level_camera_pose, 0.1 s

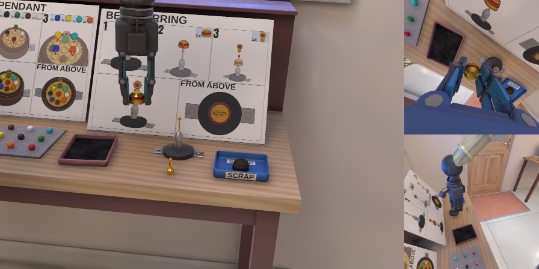R -119 289 863, -1 100 0, 99 1 16, 31. Camera 425, 2 40 92, 100 -5 0
R470572466499600500599501516031

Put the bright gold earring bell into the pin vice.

R483572467500600500597500522025
